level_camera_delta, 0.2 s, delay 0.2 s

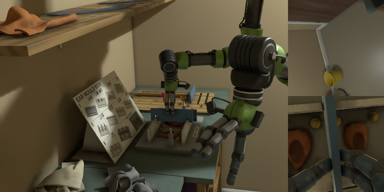R 92 576 1508, -4 98 -17, -26 -18 -95, 3, tips 0 -11 144, 12 9 146, -12 9 146. L 130 366 641, -52 69 -50, 50 72 48, 126, tips 0 75 145, 12 -74 147, -12 -74 147. Base. Camera 690, -2 31 95, 100 5 0

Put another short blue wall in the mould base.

R500511500500500500497t500523488i500481491m500480490 L500500500500500500500 B500500500
